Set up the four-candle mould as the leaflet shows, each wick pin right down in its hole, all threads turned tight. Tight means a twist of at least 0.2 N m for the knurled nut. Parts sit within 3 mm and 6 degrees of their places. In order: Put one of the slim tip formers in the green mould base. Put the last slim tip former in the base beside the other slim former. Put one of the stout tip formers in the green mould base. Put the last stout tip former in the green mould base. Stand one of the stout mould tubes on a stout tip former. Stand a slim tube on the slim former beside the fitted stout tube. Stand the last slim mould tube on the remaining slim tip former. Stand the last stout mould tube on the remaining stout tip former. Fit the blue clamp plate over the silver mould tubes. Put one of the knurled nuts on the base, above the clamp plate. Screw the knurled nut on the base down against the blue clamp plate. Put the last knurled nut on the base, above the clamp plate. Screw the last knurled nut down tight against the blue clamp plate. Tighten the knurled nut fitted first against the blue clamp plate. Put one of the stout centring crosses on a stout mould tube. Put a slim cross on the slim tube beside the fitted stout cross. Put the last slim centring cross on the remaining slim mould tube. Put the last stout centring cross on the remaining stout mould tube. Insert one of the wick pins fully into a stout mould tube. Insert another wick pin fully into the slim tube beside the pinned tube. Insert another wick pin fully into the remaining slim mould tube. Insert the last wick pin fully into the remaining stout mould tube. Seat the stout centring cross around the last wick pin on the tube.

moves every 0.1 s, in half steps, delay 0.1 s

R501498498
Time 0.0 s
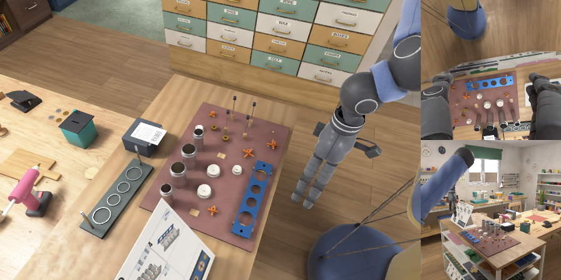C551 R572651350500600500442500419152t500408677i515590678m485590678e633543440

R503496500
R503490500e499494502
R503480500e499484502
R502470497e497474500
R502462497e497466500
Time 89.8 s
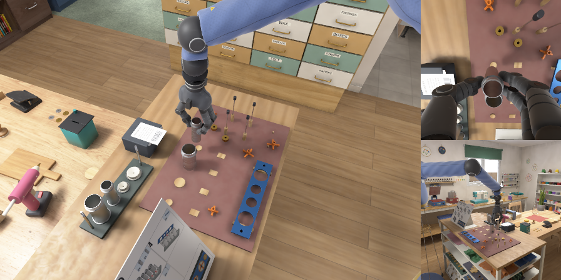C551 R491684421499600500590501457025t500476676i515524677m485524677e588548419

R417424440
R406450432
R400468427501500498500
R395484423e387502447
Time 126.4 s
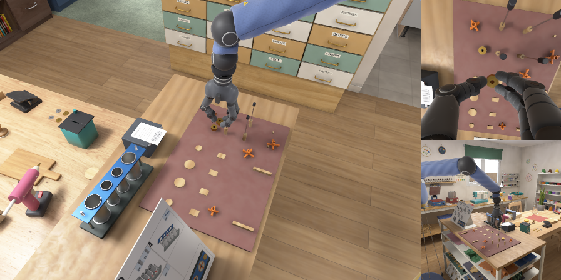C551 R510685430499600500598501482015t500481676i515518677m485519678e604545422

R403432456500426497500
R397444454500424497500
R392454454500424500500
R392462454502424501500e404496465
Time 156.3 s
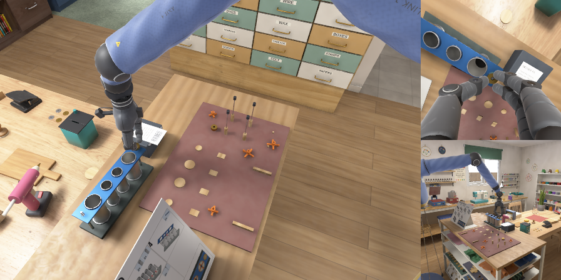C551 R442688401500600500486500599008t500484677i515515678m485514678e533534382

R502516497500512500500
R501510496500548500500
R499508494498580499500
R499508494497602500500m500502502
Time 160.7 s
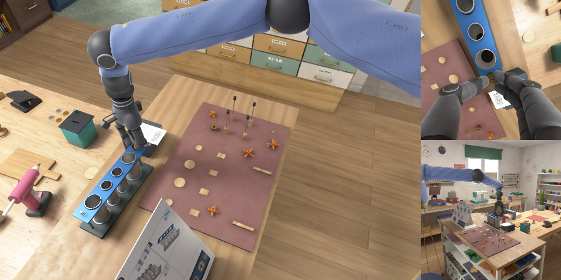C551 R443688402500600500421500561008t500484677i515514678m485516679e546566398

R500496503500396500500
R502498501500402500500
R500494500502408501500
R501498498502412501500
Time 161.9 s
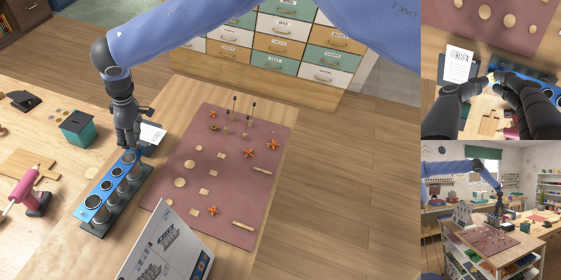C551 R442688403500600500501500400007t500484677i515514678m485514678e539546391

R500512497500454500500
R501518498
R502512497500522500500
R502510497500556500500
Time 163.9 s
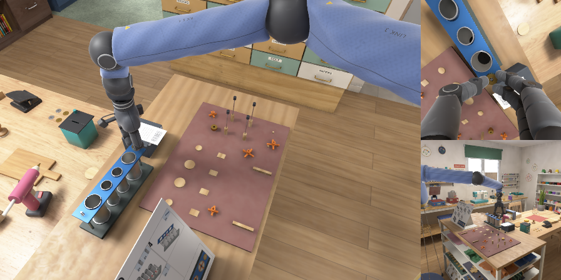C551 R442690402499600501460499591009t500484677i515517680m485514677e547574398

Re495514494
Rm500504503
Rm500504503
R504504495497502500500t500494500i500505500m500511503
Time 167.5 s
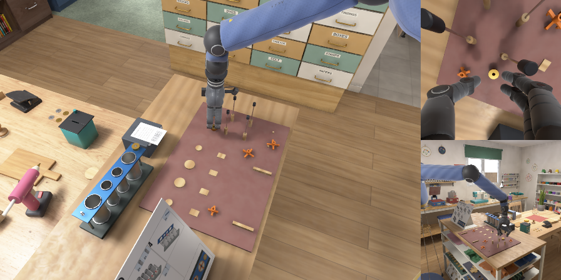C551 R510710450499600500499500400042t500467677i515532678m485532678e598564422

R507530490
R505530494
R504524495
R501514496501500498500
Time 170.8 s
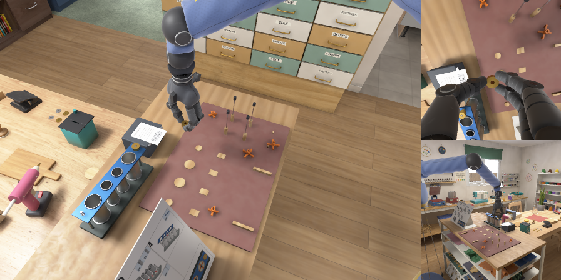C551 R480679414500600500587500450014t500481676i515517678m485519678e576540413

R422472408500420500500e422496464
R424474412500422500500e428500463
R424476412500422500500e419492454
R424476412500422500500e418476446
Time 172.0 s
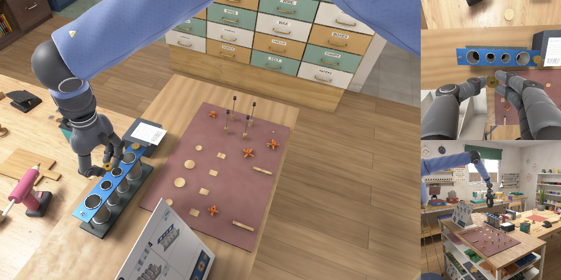C551 R429665358500600500534500594014t500481676i515517678m485519678e526527373

R422492408502438501500
R437512427499452502500
R456532449499464502500
R475552471500478503500
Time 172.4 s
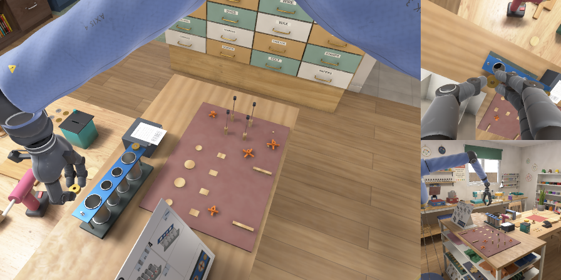C551 R415667342501600500496501600014t500481676i515517678m485519678e514529356

R489562484500490503500
R499552494
R502532497
R502514497
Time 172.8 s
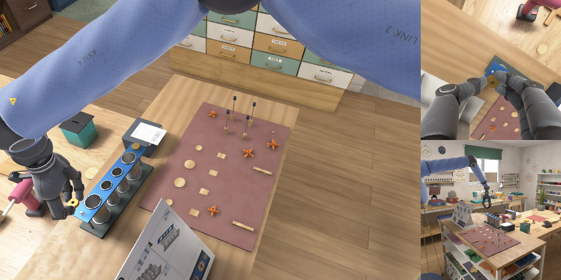C551 R413678340500600499492501600014t500481676i515517678m485519678e510536354

hold
R501498498
hold
hold
hold
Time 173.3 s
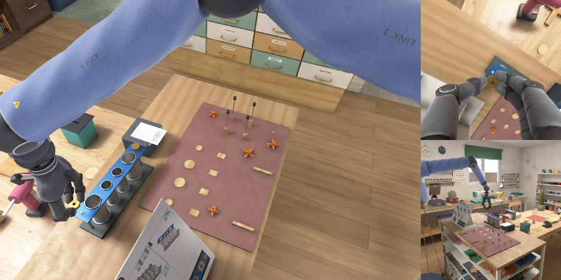C551 R413679340500600500492500600014t500481676i515517678m485519678e510537354

hold
R502498497501500498500
hold
hold
R501498498
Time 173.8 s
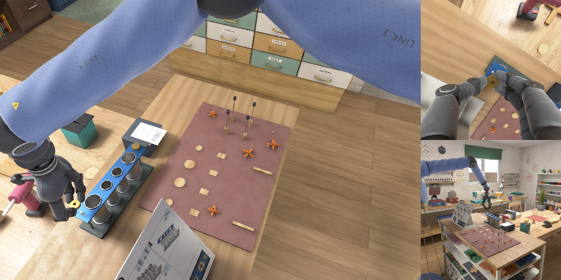C551 R413679340500600500492500600014t500481676i515517678m485519678e510537353

hold
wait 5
R501514498t500512496m500487495
R503532500e497544508
R503544500e499560514
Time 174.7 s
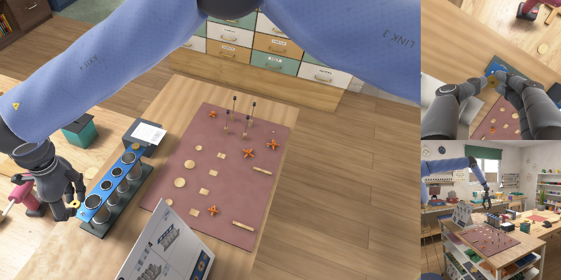C551 R413681340500600500492500600014t500481676i515517678m485519678e510540354

R503542500e497554508
R503534500502500501500
R501522496
R502518494
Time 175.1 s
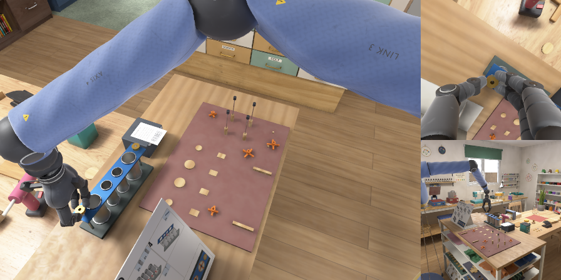C551 R414691341500600500492500600014t500481676i515517678m485519678e509548355

R502514497
R502510497
hold
hold
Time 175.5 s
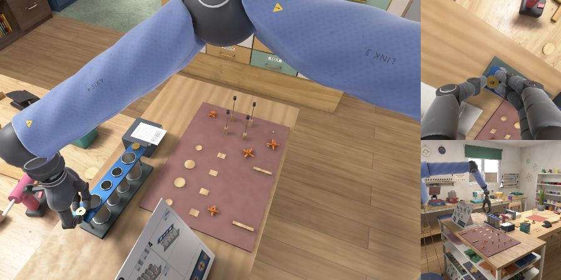C551 R413692341499600500492499600014t500481676i515517678m485519677e509549355

R504494495
R504480495
R504470495
R505460496
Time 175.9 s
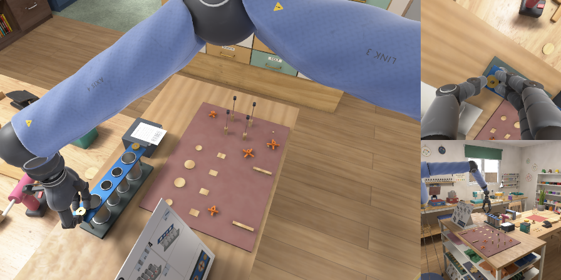C551 R413691341500600500492500600014t500481676i515517678m485519678e510547355

R505456496
R504464495t500506498i500494498m500494499
R498470499i500496499
R498478499t500492504i500505503m500506504
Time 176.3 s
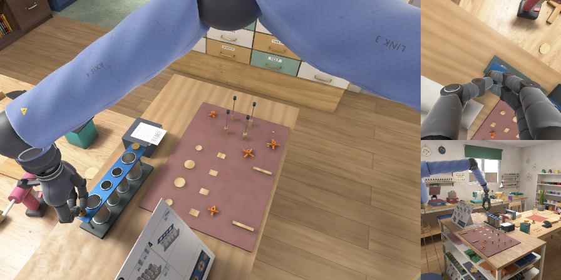C551 R414682340499600500492500600000t500494672i515508675m485508675e511542356

R500486497t500495503i500504502m500505502
Rt500493504i500505503m500505503
Rt500496502i500503501
R502500497
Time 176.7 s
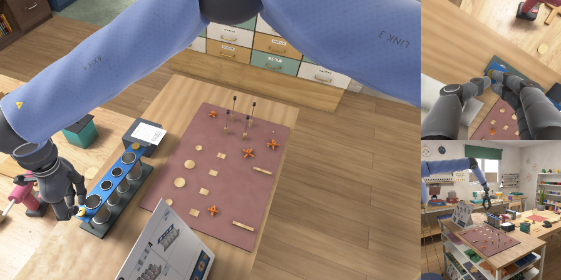C551 R414681340500600500492500600004t500486676i515513678m485514678e511541356

R502510497
R502518497t500499500
R501520498
R501518498
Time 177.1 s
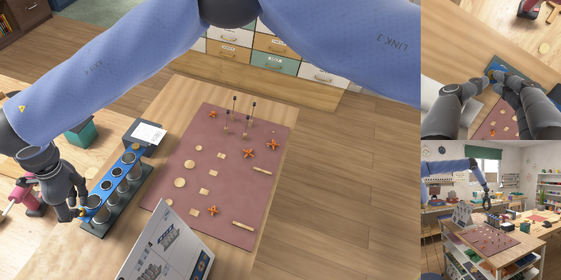C551 R414685341500600500492500600006t500485677i515514678m485514678e511543356

R502514497
R502508497
hold
R501500498
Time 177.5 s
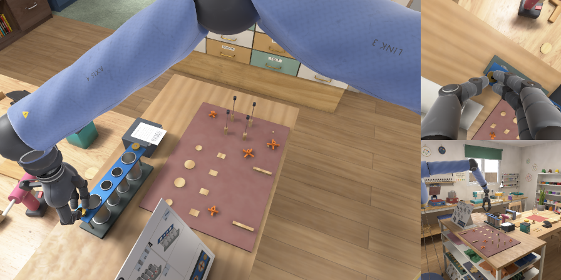C551 R414687341500600500492500600007t500485677i515514678m485514678e510545356

hold
hold
hold
R500510497
R500518497500504500500
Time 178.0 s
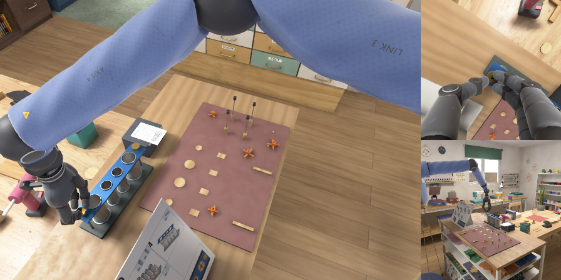C551 R414687341500600500492500600007t500485677i515514678m485514678e510546356

R500514497500530500500
R500510497500562500500
R500508497499590502500i500503502
R500508497497608500500i500505503
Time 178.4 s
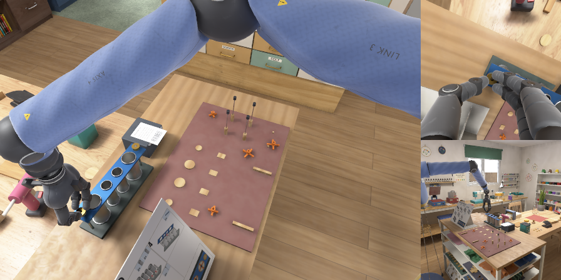C551 R413689341499600501522499598005t500485676i515510676m485514678e511551359

R498506499497614500500i500507504
R500506500498614499500m500499499
R501506498498610499500i500509505
R501508498498612499500i500511505
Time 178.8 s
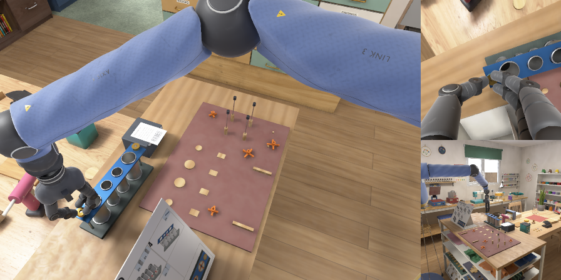C551 R413689341499600501586500551005t500485676i515508675m485515679e513562362

R503508500497610500500i500512505m500498499
R503508500499608502500i500513506
R503508500497608500500i500514506
R503508500497608500500i500516506m500497499
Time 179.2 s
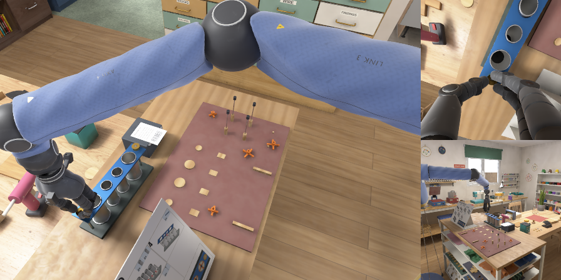C551 R413689342499600501597501474005t500485676i515509676m485516678e515571365

R504510501498608499500i500516506e505542496
R506510499498606499500i500517506m500496499e499538494
R506510499499602502500i500518506
R507510498499604502500i500519506m500495498
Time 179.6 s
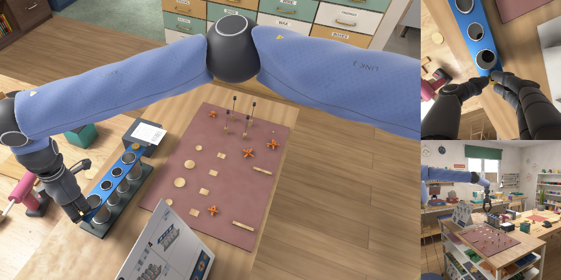C551 R413689342500600500551500414006t500485676i515510676m485516679e516577366

R507510498499602502500i500519507
R505510496498602499500i500520507m500494498
R506510495498602499500i500520507m500493498
R505510494500600500500i500521507
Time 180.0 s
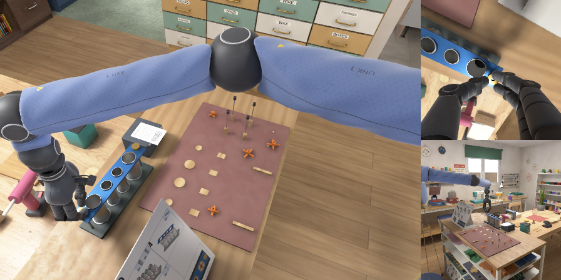C551 R414689343500600500478500402007t500485676i515511677m485517679e517584366

R505510494502600501500m500492497e504528495
R505510494500598500500i500521507m500492497e502520494
R505512494500598500500i500521507m500492497e498510493
R503512492500598500500i500521507m500491496e498508493
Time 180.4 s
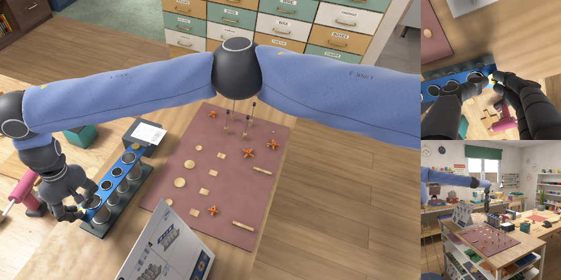C551 R415688342500600500419500441007t500485677i515513677m485516679e518587366

R503512492500598500500i500522507e498510493
R502512494500598500500e496508492
R500512493500598500500e493506490
R500512493500598500500i500522507e494506491
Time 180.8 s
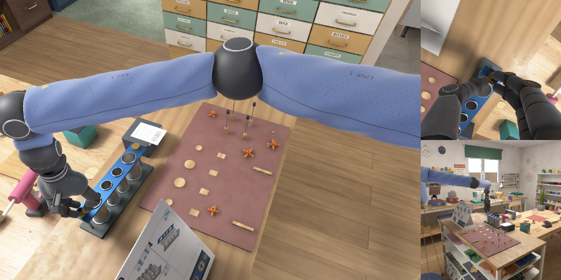C551 R415688342499600500400499509007t500485677i515513678m485514678e518587367

R502512491500596500500m500493497e493508490
R500512493498588499500i500522507e488494489
R498512493498576499500m500501501e490478490
R498512496500548500500m500506502e487484490
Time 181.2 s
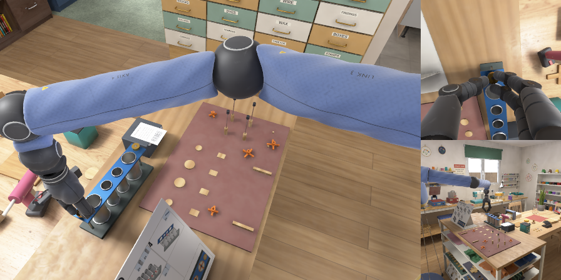C551 R415688341499600500427499569004t500485677i515514678m485507675e518584367

R500512497501520498500m500506502e491496488
hold
R498512499m500502501
hold
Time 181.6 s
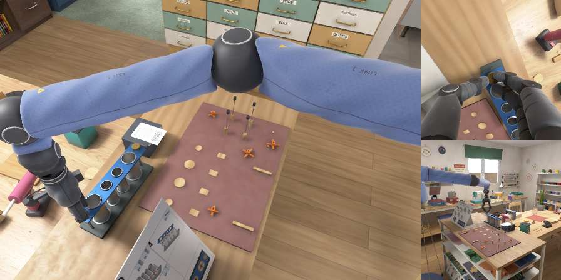C551 R415688341499600501438499579007t500485677i515514678m485513677e517582367

hold
R500500497e493492492
R500490497500496500500e492484497
R500490500501470498500i500518505e492480494
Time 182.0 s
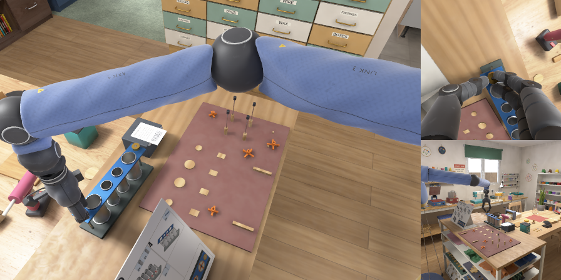C551 R414688341499600501438499578015t500485677i515531684m485514678e517580367

R504488498501440498500i500489496e495480496
R504490498501418498500i500482494e496476495
R504494498500406500500i500483495e494474495
R503496500501400498500
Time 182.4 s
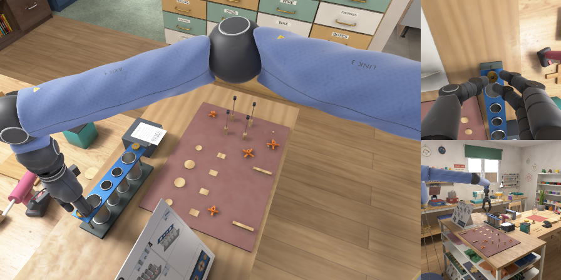C551 R415687341499600501409499542010t500485677i515520680m485514678e517574367

R502496501501396498500
R500500500501396498500
R497498500502394501500e488464489
R498496499500396500500
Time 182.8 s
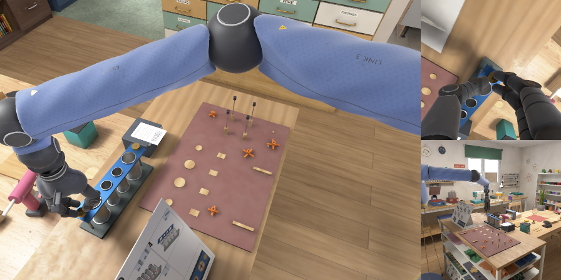C551 R415687342500600500406500467007t500485677i515514679m485514678e516567366

R500496500501396498500
R500498500503394500500
R498496499502394501500e489464482
R498498499500392500500
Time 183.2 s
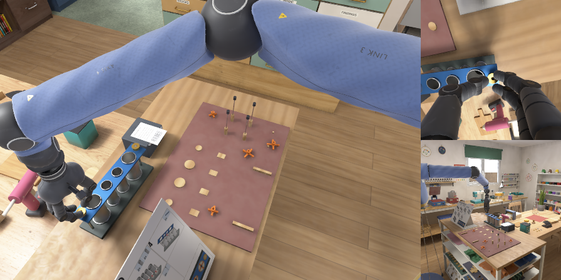C551 R414687343499600501456500410007t500485677i515514679m485514678e514558364

R498498496501392498500
R497494498503390500500e481460468
R498498496503386500500
R496496495500386500500
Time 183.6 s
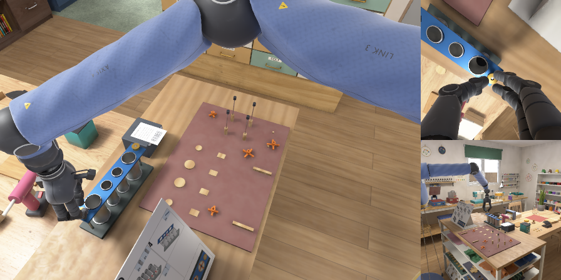C551 R414687343500600501535501406007t500485677i515514679m485514678e511549358

R500500493501386498500e482466461
R499496494502386501500
R499496494502384501500
R502496494500386500500e481464453
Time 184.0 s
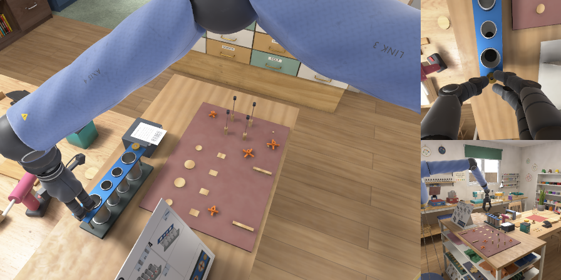C551 R413687342500600500593501464007t500485677i515514679m485514678e508539351

R502496494501392498500
R502496494502400501500
R502498494502404501500e492494481
R502496497500404500500e496506495
